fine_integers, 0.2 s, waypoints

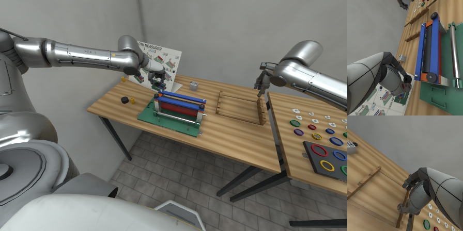R 758 -196 181, 0 0 -100, 100 0 0, 50, tips 13 18 134, 25 84 135, 6 84 135, -11 84 131. L 648 321 174, 22 20 -96, -67 74 0, 11, tips 15 -32 134, 16 -69 135, 7 -49 68, -11 -47 60. Base. Camera 131 29 542, 64 24 -73, 35 -94 0
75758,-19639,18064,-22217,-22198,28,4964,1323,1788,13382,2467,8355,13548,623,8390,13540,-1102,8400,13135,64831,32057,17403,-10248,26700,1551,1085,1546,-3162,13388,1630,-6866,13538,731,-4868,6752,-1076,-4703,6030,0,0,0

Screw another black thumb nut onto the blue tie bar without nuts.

75762,-19669,18073,-22228,-22210,4,4959,1277,1716,13383,2469,8343,13548,621,8396,13538,-1099,8372,13121,65015,30369,16979,-9793,26843,1399,0,1694,-4804,12895,1861,-5208,13025,651,-4844,6818,-1074,-4640,6041,2,-3,0
